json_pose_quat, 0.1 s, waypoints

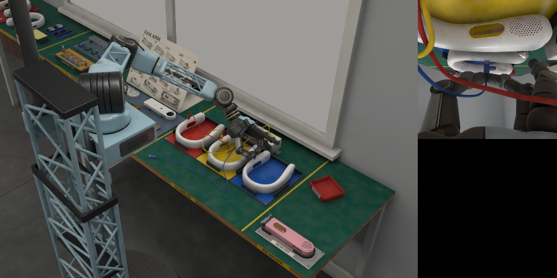R 660 -152 82, 2 -74 -68, 100 -1 4, 0, tips 0 -15 159, 30 94 176, 0 8 159, -30 101 174. Base. Camera -637 -1230 1489, 54 57 -62, 73 -68 0
{"arm": {"position": [0.660, -0.152, 0.082], "rotation": [0.296, 0.658, 0.637, -0.272], "gripper": 0.000, "thumb": [0.000, -0.015, 0.159], "index": [0.030, 0.094, 0.176], "middle": [0.000, 0.008, 0.159], "ring": [-0.030, 0.101, 0.174]}, "base": [0.000, 0.000, 0.000]}

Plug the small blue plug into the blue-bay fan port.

{"arm": {"position": [0.660, -0.149, 0.078], "rotation": [0.294, 0.656, 0.640, -0.271], "thumb": [0.000, -0.008, 0.155], "middle": [0.000, -0.002, 0.154], "ring": [-0.030, 0.107, 0.170]}}
